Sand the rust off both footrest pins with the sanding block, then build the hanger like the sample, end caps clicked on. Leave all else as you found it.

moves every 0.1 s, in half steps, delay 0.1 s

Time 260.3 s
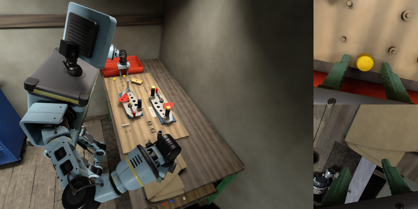C542 R522679332500600500545500589052e455646299 L439723592499600501407499464052e368647570

hold
hold
hold
L500500500500500500460
L500500500500500500460
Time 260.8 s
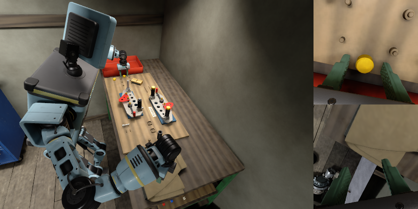C542 R522679332500600500545500589052e455646299 L439724592499600501407499464052e368647570

L500500500500500500460
L500500500500500500465
hold
hold
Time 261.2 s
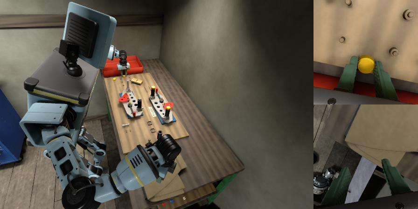C542 R522679332500600500545500589052e455646299 L439724592499600501407499464027e368647570

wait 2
L503472498
L504444492
L507424477
L514414462e493500498
